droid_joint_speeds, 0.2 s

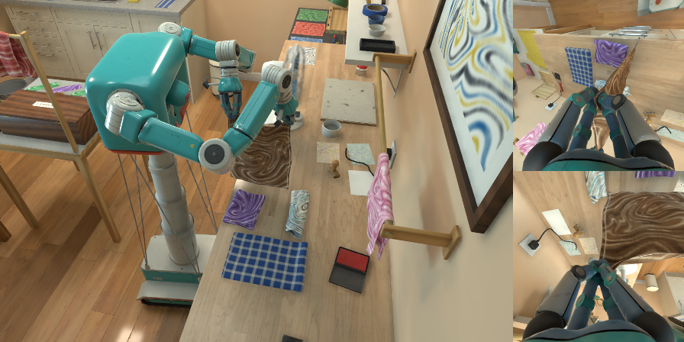R joints 69 34 -31 89 71 -102 -67, 541 -124 1275, 23 31 -92, -55 82 14, 0, tips 0 -5 125, 7 0 128, 0 7 128, -5 0 127. L joints 73 14 -44 111 71 -96 46, 337 -86 1268, 9 -48 -87, -58 68 -44, 0, tips 0 3 123, 9 0 126, 0 -8 128, -8 0 125. Torso joints 648. Base. Camera 507 -1156 2011, -6 72 -69, 100 7 -1

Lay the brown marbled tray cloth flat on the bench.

[-0.12, 0.00, -0.01, -0.02, -0.01, 0.14, -0.24, 1.00, 0.000, 0.000, 0.000, 0.000, 0.000, 0.000, 0.000, 0.000, 0.000, 0.000, 0.000, 0.000, -0.07, -0.01, -0.13, 0.02, -0.10, 0.05, -0.05, 1.00, 0.000, 0.000, 0.000, 0.000, 0.000, 0.000, 0.000, 0.000, 0.000, 0.000, 0.000, 0.000, 0.000, 0.000, 0.000, 0.00]
